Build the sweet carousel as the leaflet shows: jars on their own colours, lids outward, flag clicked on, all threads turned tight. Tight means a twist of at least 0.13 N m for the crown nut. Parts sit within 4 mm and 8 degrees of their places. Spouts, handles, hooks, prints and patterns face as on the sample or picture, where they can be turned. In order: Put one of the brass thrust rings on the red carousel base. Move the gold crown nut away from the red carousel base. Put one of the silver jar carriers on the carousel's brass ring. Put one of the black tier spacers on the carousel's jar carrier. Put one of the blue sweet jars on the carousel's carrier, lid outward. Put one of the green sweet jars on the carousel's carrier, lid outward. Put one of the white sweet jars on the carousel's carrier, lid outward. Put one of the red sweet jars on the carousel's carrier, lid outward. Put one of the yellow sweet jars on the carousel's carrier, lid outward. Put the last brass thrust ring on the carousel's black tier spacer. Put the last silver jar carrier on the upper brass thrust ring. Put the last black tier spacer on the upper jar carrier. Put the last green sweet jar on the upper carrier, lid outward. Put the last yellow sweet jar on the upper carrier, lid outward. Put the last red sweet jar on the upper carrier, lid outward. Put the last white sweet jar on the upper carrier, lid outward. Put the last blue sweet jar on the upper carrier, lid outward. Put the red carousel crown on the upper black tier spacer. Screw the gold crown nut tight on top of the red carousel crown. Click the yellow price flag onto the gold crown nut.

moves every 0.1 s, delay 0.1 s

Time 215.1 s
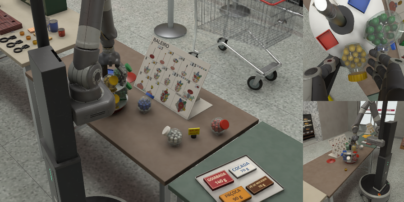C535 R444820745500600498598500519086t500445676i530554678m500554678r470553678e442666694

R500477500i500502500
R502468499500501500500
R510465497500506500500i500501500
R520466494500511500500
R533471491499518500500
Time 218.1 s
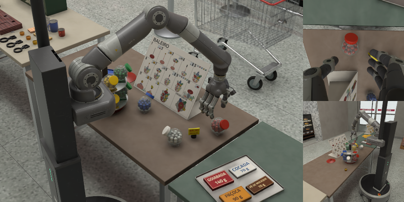C535 R579839706497600498421496439090t500442676i530556678m500556678r470556678e503710698

R506503499
hold
hold
R499499500
hold
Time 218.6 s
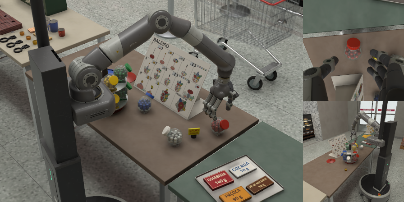C535 R583841705497600498416497445090t500442676i530556678m500556678r470556678e505713698

hold
R500505500
R500512500
R500523500
R500531500
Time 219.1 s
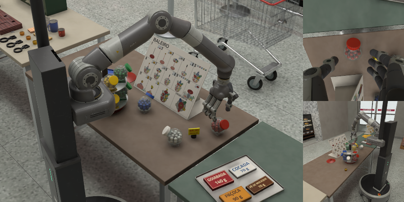C535 R583843705497600498417497445090t500442676i530556678m500556678r470556678e506715698

R499535500
R500533500
R500524500
R500514499
R500506499
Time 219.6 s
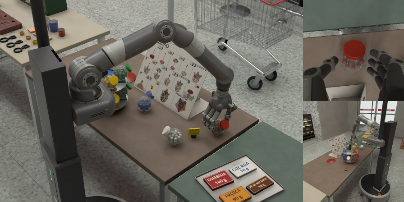C535 R583860705497600498417496445090t500442676i530556678m500556678r470556678e510726699

R500501500
hold
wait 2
Rt500506500i500495500m500495500r500495500
hold
Ri500495500m500495500r500495500
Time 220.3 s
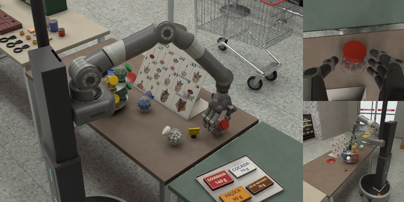C535 R583861705497600498416497445088t500443676i530555678m500555678r470555678e511727699

Rt500505500i500495500m500495500r500495500
Rt500505500i500495500m500495500r500495500
Rt500505500i500495500m500495500r500495500
Rt500499500i500495500m500495500r500495500
Rt500499500i500495500m500500499r500495500
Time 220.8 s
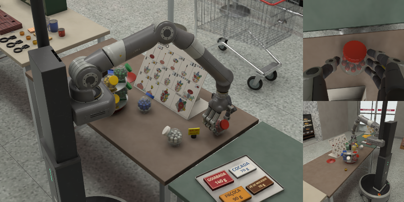C535 R583861705497600498417497445074t500450676i530546678m500548678r470547678e511727699

Ri500495500r500495500
Ri500495500r500495500
Ri500495500r500495500
Ri500495500m500500501r500495500
Ri500495500r500495500
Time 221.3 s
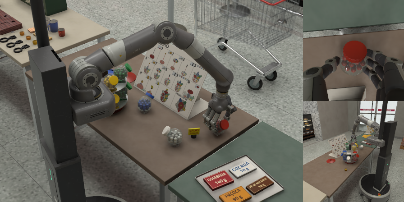C535 R583861705497600498416497445076t500449676i530539678m500548678r470539678e511727699

Ri500495500r500495500
Ri500500499r500495500
Ri500501500r500495500
Rt500506500i500497500m500497500r500499500
Rt500516498i500491498m500492499r500494498
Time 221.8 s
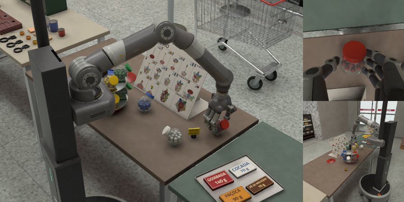C535 R583861705497600498416497445077t500448676i530538678m500548678r470534678e511727699

Rt500525496i500487497m500488498r500490497
Rt500526495i500487497m500488498r500488497
R500496500t500526495i500485497m500487498r500486497
R500491500
R495482501500496499500
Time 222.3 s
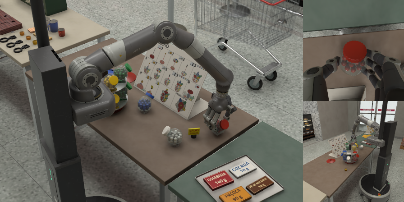C535 R583860705497600498416497445071t500451676i530535678m500546678r470533678e510726699

R486474504500488500500r500487497
R476469507500480500500
R469469509500474500500e482460495
R464471511500470500500e479460494
R463473511499468500500e478463495
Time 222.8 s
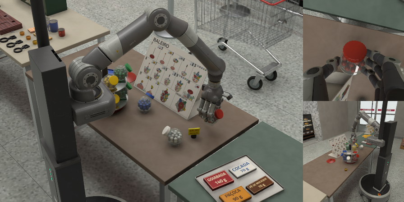C535 R569845709499600498445498417071t500451676i530535678m500546678r470533678e501706697

R463473512499468501500
R463472511499469501500
R463473510500469501500
R463473510500469501500
R464473510500469500500
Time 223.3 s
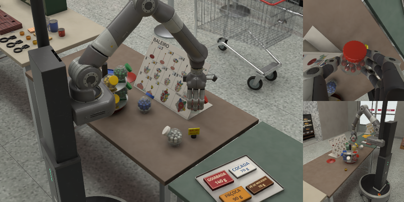C535 R550832715501600497497497400071t500451676i530535678m500546678r470533678e490691694

R464473511500469500500
R464473511499469501500
R464473511499470501500
R464473511500470500500
R463473511500469500500
